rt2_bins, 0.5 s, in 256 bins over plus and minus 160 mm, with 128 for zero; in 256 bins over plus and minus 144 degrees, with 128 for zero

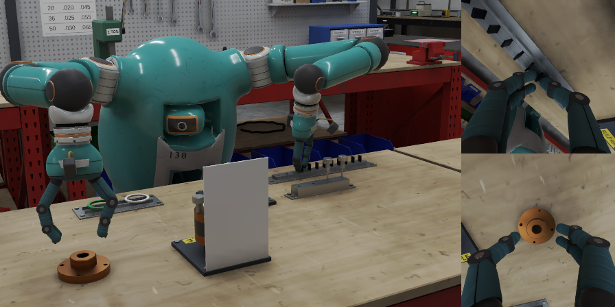R 650 -428 937, 14 -5 -99, -26 -96 1, 58, tips 0 -38 145, 12 37 146, -12 37 146. L 361 199 893, -27 8 -96, 66 -71 -25, 5, tips 0 11 145, 12 -11 147, -12 -11 147. Base. Camera 1627 -632 1320, -86 43 -26, 45 89 -2

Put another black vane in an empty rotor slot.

0 128 128 128 128 128 128 138 128 128 128 128 128 128 128 128 128 128 128 128 128 128 128 255 128 120 126 128 135 127 128 136 126 128 128 128
